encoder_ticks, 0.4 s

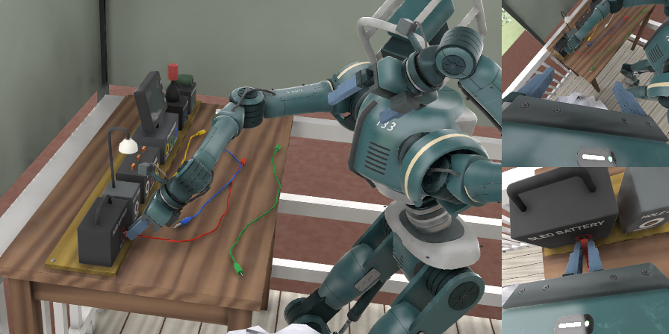R joints 87 1 -100 58 -127 75 88, 661 -25 875, 60 -24 -77, -38 -93 0, 11. L joints 21 115 27 98 -25 88 -58, 307 298 1301, 38 -63 -67, -91 -13 -39, 110. Torso joints 329. Base. Camera 812 1298 1747, -27 -85 -46, -96 26 7
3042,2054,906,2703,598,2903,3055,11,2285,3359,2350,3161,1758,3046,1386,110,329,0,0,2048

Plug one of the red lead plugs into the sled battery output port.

3037,2049,906,2671,595,2882,3035,0,2281,3361,2350,3161,1759,3045,1385,110,329,0,0,2048
